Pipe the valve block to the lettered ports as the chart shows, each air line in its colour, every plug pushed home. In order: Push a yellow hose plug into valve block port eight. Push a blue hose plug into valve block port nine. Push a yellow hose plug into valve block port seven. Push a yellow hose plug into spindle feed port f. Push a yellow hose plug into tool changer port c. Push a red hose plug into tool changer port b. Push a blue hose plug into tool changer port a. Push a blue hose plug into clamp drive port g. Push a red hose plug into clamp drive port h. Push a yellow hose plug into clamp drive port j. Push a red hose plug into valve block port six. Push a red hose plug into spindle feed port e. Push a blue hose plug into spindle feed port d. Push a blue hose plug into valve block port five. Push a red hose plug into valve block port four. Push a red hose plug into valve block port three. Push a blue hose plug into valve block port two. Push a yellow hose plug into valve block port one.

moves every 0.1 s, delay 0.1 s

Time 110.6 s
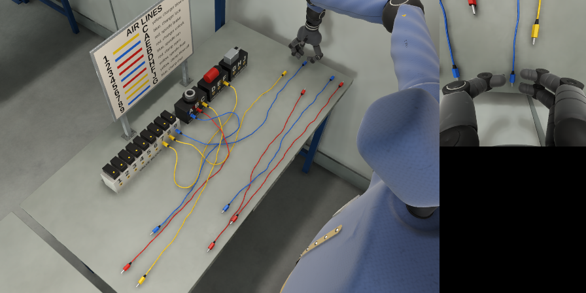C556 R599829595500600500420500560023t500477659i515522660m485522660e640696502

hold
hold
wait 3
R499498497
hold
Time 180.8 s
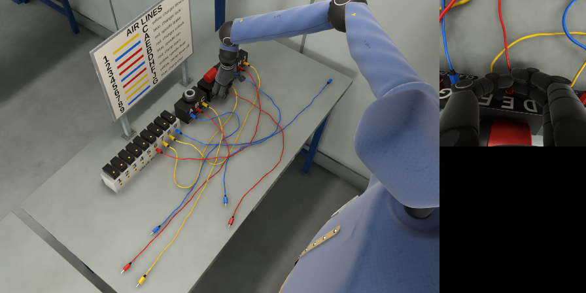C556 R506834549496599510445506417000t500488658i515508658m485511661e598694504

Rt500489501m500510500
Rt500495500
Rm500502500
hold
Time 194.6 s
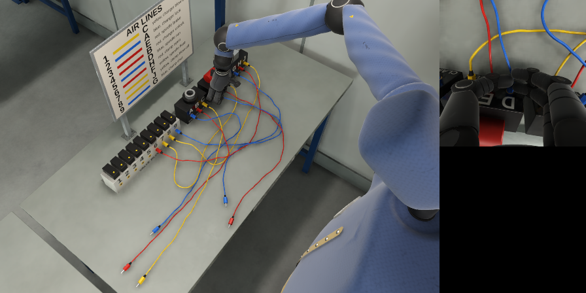C556 R500834541494599511448506415000t500490658i515506659m485511662e595696503

R500496498
R502497496
R502497496
R502497496
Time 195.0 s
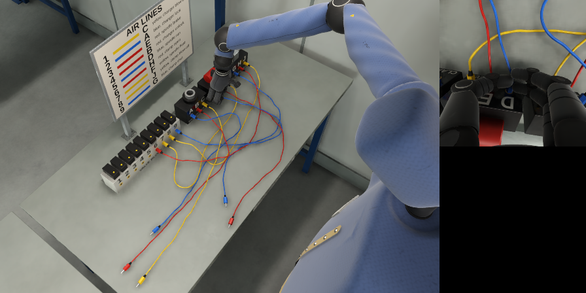C556 R500834541494599511448506415000t500489658i515506658m485510661e597696504

hold
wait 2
Rt500507496i500497498m500492495
Rt500499499i500505500m500500497
R503498497t500490500i500513501m500509498
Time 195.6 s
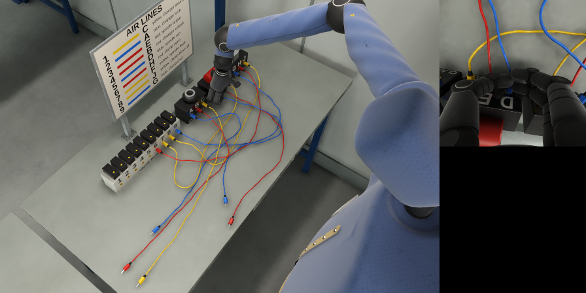C556 R500834541494599511449506414000t500489658i515506658m485509661e597695504

Rt500487502i500516502m500512499
Rt500489501m500512500
Rt500495501m500506501
Rt500499500i500502500m500502500
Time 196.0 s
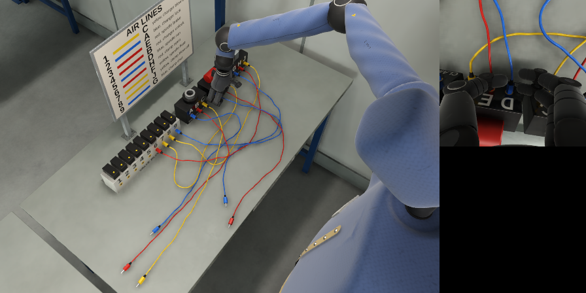C556 R501834540494599511448506415022t500477659i515521660m485521660e598695504

hold
hold
hold
R503495497
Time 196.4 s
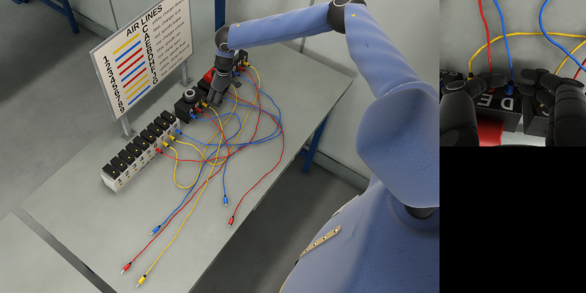C556 R501834540494599511448506415023t500477659i515522660m485522660e598695504

R505491495
R510485491
R515478486500499500500e518489503
R518475477500495500500e522485503
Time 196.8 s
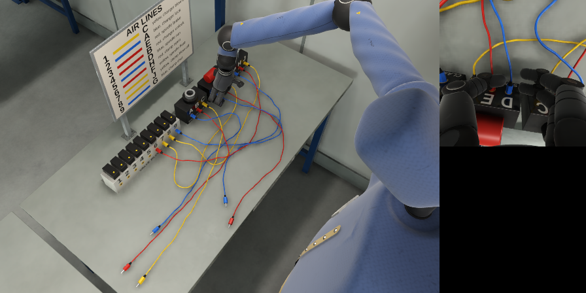C556 R504830538494599511449506414023t500477659i515522660m485522660e601694504

R517476465499488499500e523486502
R512480458499482499500e519489501
R508487455499476498500e510491501
R503490455498473498500
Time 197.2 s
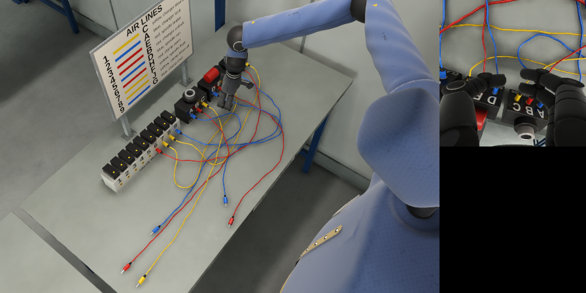C556 R510821520492599509473506404023t500477659i515522660m485522660e613685506

R502494455498472498500
R500495455499472498500
R500498454499471498500
R498497454499471498500e490495500
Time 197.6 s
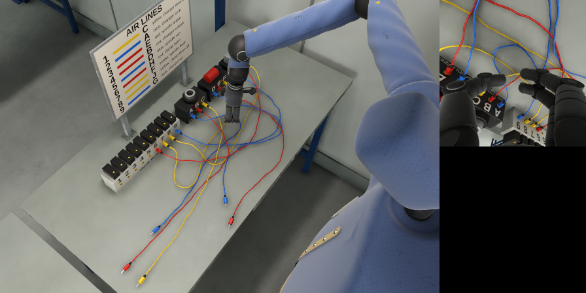C556 R511819501492600504515505401023t500477659i515522660m485522660e613683506

R497498455499472498500
R497499456499473498500
R498500455499472498500
R498498455500472498500
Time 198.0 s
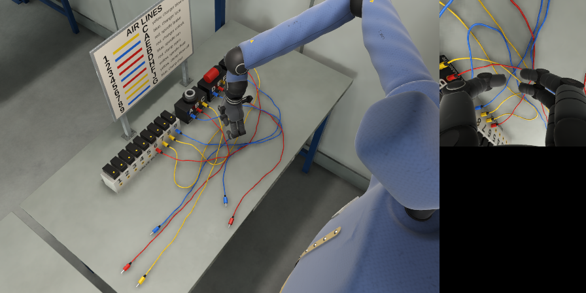C556 R510819482494600500555504416023t500477659i515522660m485522660e607682505

R497498454500472498500e477496499
R497498455500472498500e475496498
R497499454500472498500e473498497
R498500455501473499500e473500497
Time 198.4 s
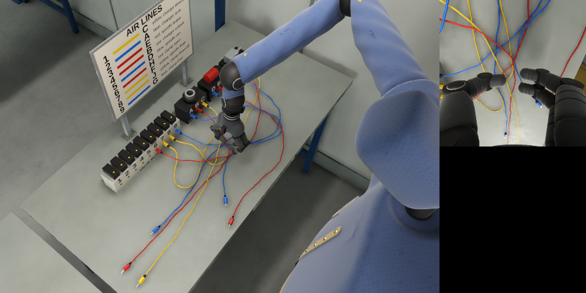C556 R508819463497600499585502447023t500477659i515522660m485522660e595680504

R497499455501472499500e471500496
R497500455501472499500e467499494
R497502452501472498500
R498505451501476499500
